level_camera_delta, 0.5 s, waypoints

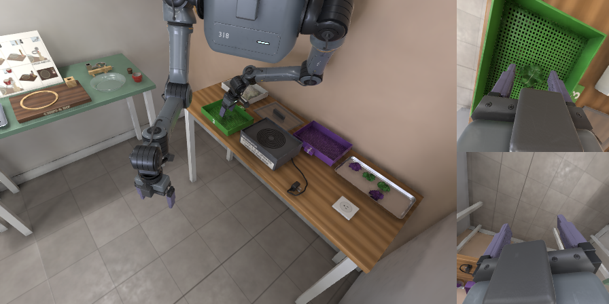R -189 717 441, 0 100 0, -96 0 29, 94. L 49 829 1101, -23 95 20, 65 0 76, 67. Base. Camera 876, 5 73 69, 100 -7 0

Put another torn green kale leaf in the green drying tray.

R500500500 L542413476499499499500 B500500500
